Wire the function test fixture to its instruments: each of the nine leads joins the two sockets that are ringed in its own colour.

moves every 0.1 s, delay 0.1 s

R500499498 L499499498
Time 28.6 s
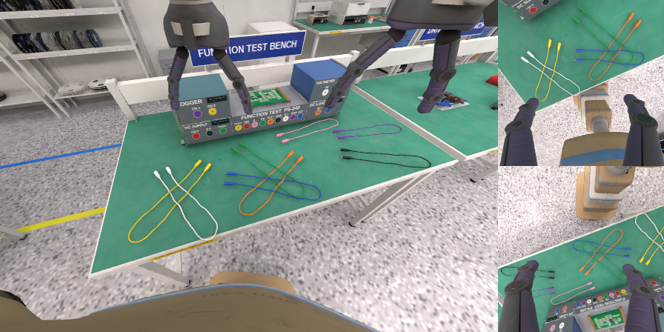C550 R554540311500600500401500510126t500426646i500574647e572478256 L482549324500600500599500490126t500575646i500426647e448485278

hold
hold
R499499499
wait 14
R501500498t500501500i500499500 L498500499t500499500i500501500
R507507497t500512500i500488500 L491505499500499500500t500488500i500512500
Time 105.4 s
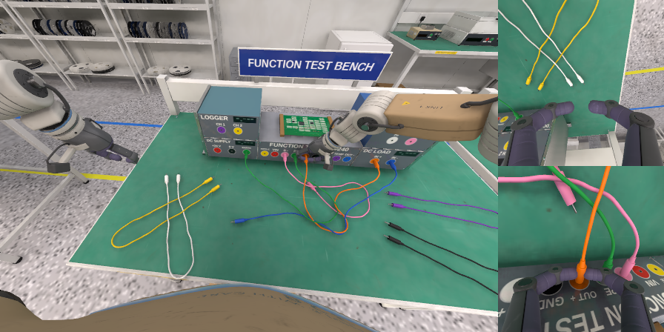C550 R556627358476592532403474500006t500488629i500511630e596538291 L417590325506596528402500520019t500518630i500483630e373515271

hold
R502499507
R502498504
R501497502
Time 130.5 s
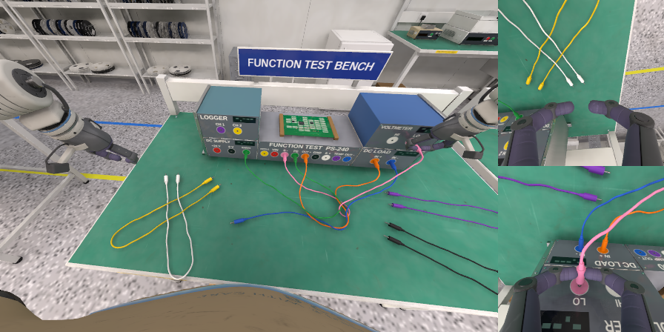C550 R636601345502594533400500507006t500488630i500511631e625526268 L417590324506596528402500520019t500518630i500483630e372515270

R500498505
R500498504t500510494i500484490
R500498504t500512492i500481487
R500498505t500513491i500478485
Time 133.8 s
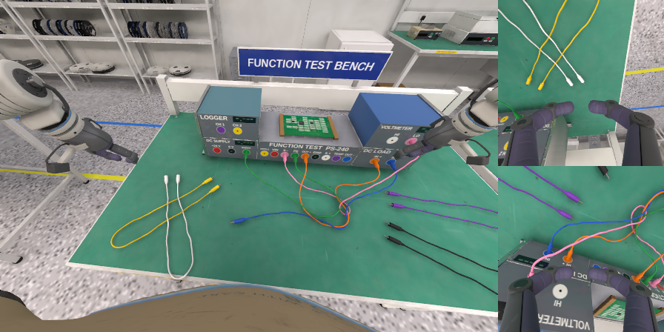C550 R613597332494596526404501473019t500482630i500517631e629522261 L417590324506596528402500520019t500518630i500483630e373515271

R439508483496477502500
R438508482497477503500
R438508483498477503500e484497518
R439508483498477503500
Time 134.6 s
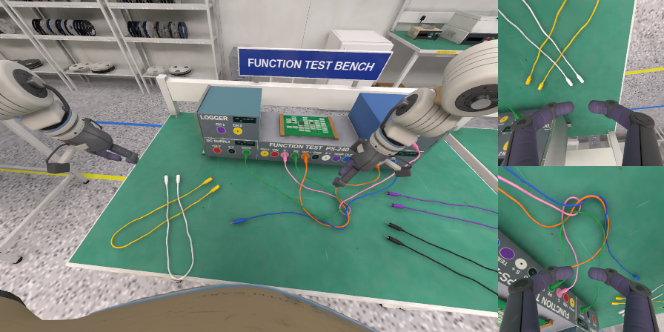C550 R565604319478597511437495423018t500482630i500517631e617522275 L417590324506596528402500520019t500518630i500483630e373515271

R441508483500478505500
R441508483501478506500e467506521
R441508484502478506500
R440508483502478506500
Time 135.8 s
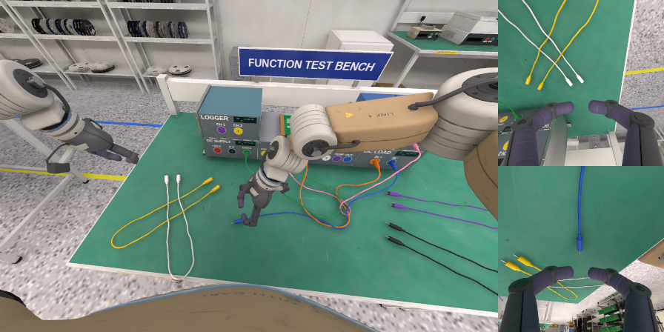C550 R495622300457589488524498403018t500482630i500517631e575537295 L418590324506596528402500520019t500518630i500483630e374515271

R501504499
hold
hold
hold
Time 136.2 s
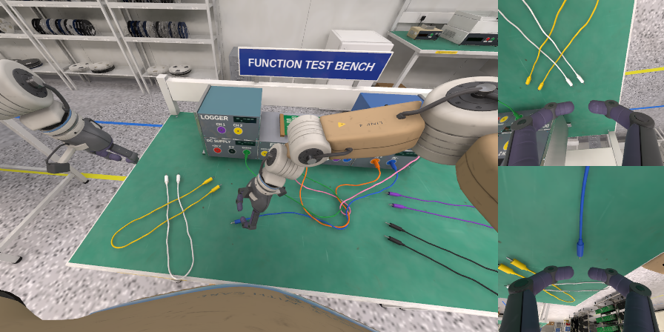C550 R495625300456589488526499403018t500482630i500517631e574539295 L418590324506596528402500520019t500518630i500483630e373515271

hold
R502499499
hold
R502498499
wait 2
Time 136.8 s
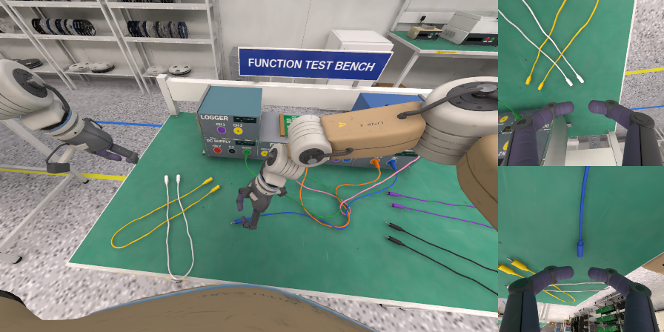C550 R495625301456589488526499403018t500482630i500517631e575539295 L418590324506596528402500520019t500518630i500483630e373515271

hold
R500510499
R499521499
R499526499
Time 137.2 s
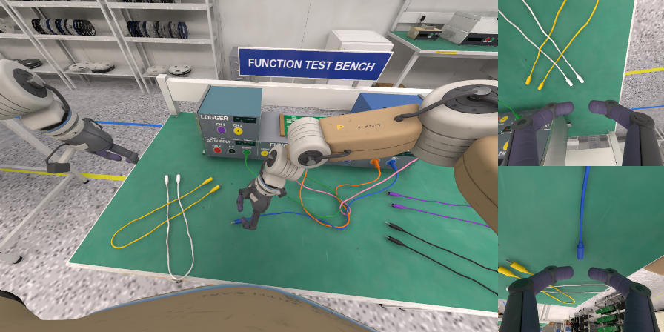C550 R495628301456589487526499403018t500482630i500517631e574540295 L418590324506596528402500520019t500518630i500483630e373515271

R500524499
R500519499
R501513499
R501506499
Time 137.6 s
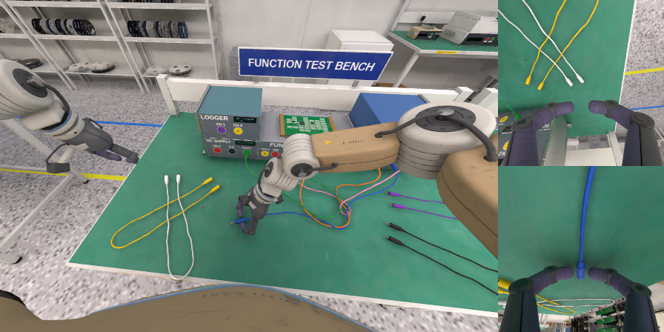C550 R494638301456589487526499403018t500482630i500517631e572548295 L418590324506596528402500520019t500518630i500483630e373515271

hold
hold
Rt500504500i500495500
hold
hold
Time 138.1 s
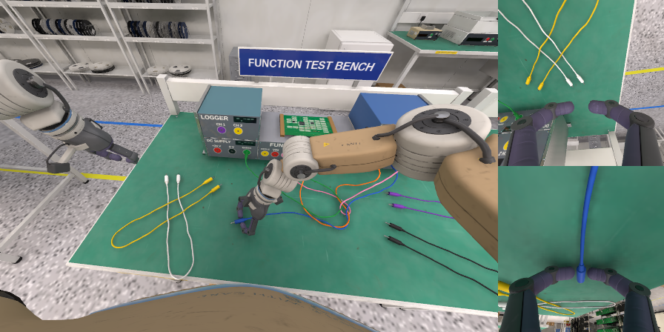C550 R494638301456589488526500403016t500483629i500516630e572549295 L418590324506596528402500520019t500518630i500483630e373515271

Rt500503501i500496501
Rt500501499i500496498
Rt500508495i500485491
Rt500514490i500476482
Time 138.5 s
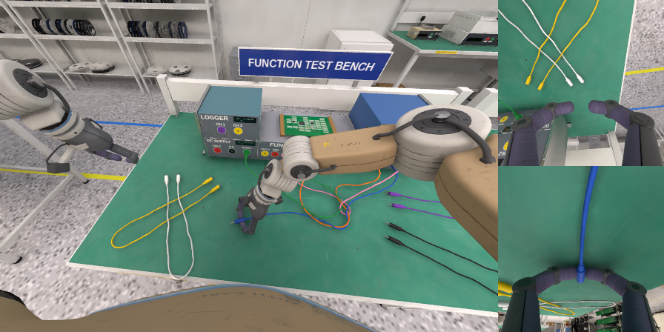C550 R494639301456589488526500403009t500487629i500512630e572549295 L418590324506596528402500520019t500518630i500483630e373515271

Rt500516489i500475481
Rt500517489i500473480
hold
R501499498t500517489
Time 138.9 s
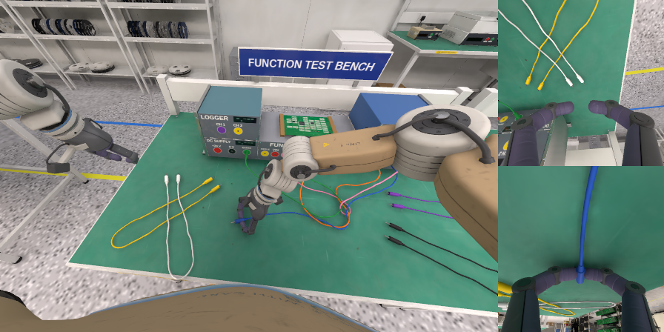C550 R494639301456589488526500403007t500487628i500511629e572549295 L418590324506596528402500520019t500518630i500483630e373515271

hold
R501499498
R501497498
R501492498
R500484499t500516489i500475481
R501478499500504500500t500513492i500479486
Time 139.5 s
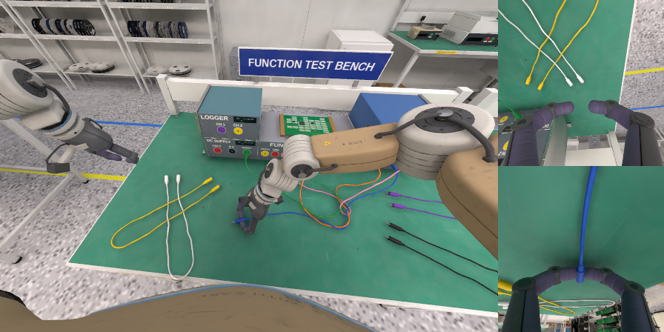C550 R494637301456589488526499403007t500487629i500511630e572548295 L418590324506596528402500520019t500518630i500483630e373515271

R502475499499509497500t500509495i500484490
R507471501497515495500t500507496i500487492
R513466503496522493500t500509495i500485491
R523466506497527492500t500511494i500483489
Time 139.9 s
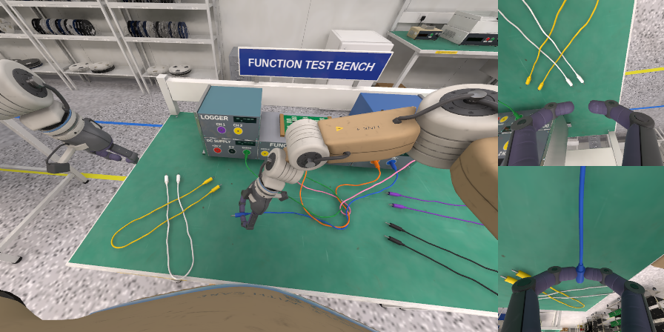C550 R496626301459591492510496401007t500487629i500511630e574542295 L418590324506596528402500520019t500518630i500483630e373515271

R534471509497531491500t500513492i500480486e515473496
R541480512497532492500t500514491i500477484
R544489513498532492500t500516489i500475481
R546494514499532493500t500518487i500473478
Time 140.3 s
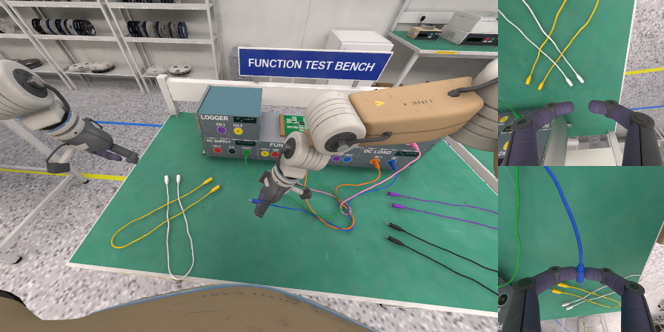C550 R510616306469595505465494406007t500487629i500511630e582531294 L418590324506596528402500520019t500518630i500483630e373515271

R547495514500533495500
R546496514501533496500
R546496514502533496500
R547496514503533497500
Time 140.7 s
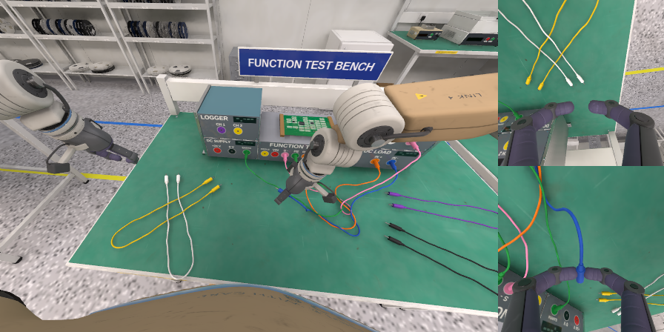C550 R530614313481597518426497433007t500488629i500511630e591529291 L417590324506596528402500520019t500518630i500483630e373515271

R546496513504532499500e520495491
R547496514505533500500
R546496514506533500500
R543496513506531501500e516495491
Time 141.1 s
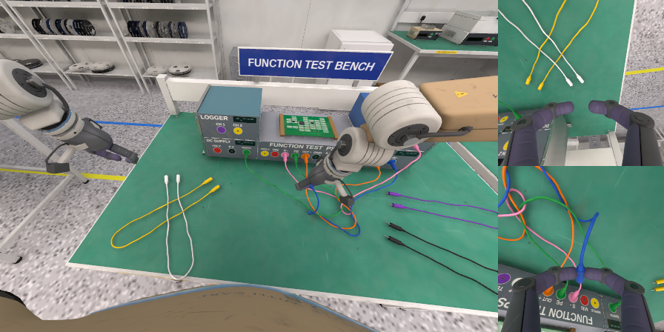C550 R550613320493595530403501475007t500488629i500511630e601527287 L417590324506596528402500520019t500518630i500483630e373515270

R536496510506525501500e511491492
R529497508505519501500e509493493
R524497507503512501500t500514490i500476482
R516498504502505500500t500511493i500481487
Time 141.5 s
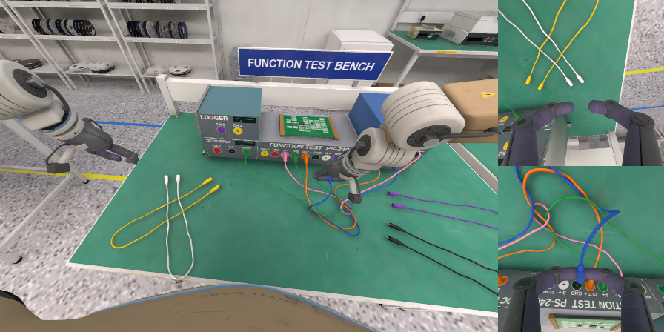C550 R564612324503593537400500508007t500488629i500511630e607524283 L417590324506596528402500520019t500518630i500483630e373515271

R507498501t500508496i500486492
R502499499
hold
hold
hold
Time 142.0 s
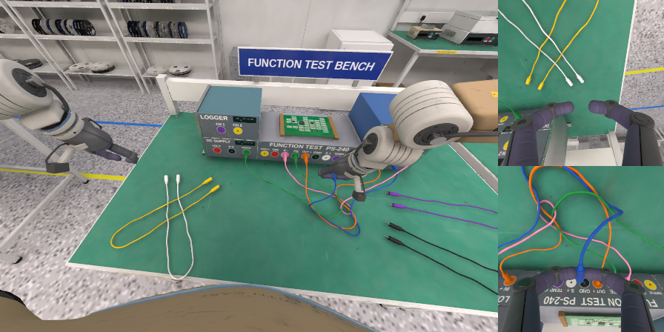C550 R567612325504592538401500511007t500487630i500511630e609525282 L417590324506596528402500520019t500518630i500483630e373515270

hold
R500499498
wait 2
R500499499
hold
B500499500
B500490500
B499475501
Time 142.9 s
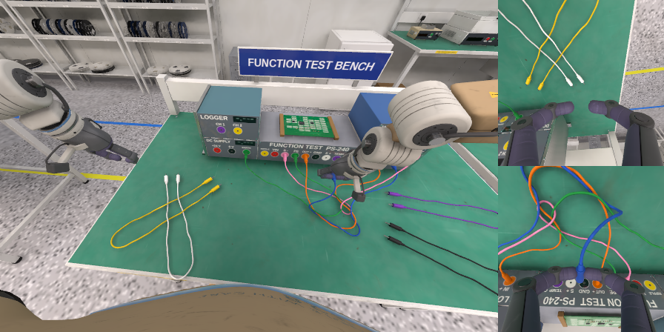C550 R567612325504592538401500511007t500487630i500511630e609525282 L417590324506596528402500520019t500518630i500483630e373515270

B499460502
B499451502
B499449502
B499456502
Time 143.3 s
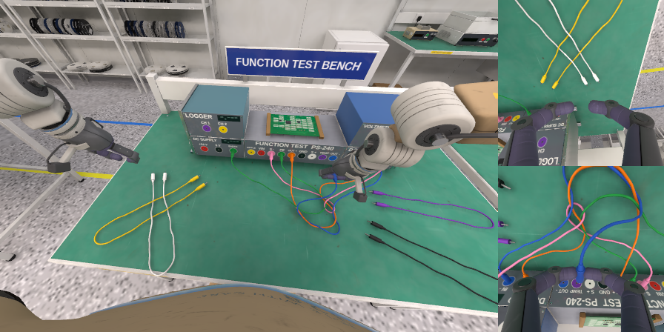C550 R568612325504592538401500511007t500487630i500511630e607525282 L418590324506596528402500521019t500518630i500483630e371514271

B500471501
hold
hold
hold
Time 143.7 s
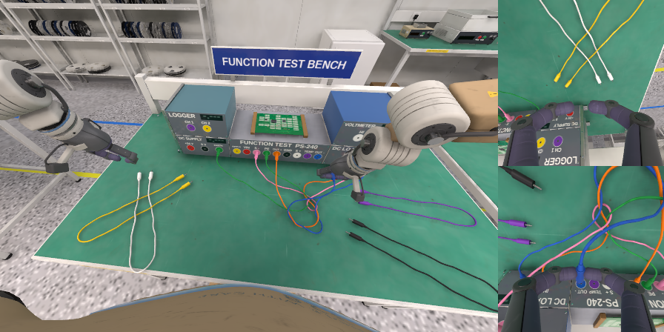C550 R566612325504592538401500510007t500487630i500511630e607525282 L416590324506596528402500520019t500518630i500483630e371515270

hold
hold
hold
hold
